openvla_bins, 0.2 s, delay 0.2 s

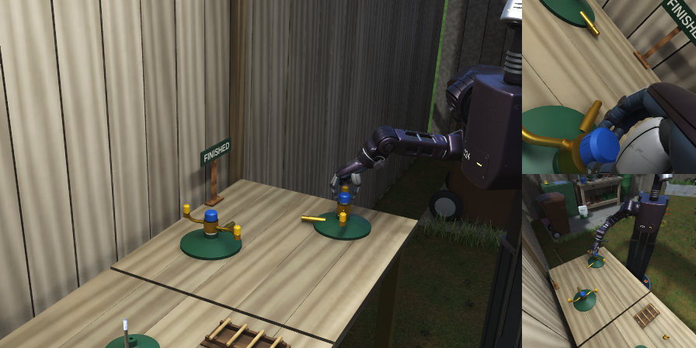R 244 63 1831, -2 93 38, -97 -11 21, 27, tips 11 21 104, 20 61 105, 5 60 105, -8 33 50, -17 33 45. Base. Camera 849, 3 -92 -38

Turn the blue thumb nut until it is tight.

129 128 129 130 57 97 106 128 126 128 128 130 128 128 129 128 128 128 128 128 128 128 128 128 128
